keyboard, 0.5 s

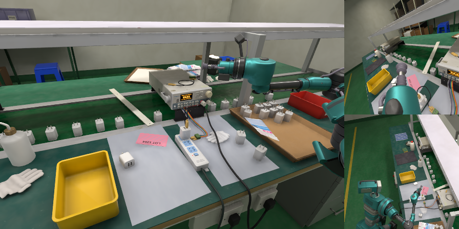R 109 170 621, -96 5 27, 27 16 95, 40. Camera 496, 2 50 86, 100 -3 0

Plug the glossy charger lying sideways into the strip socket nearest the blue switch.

> a45 f40 w16 k40 e24 j4
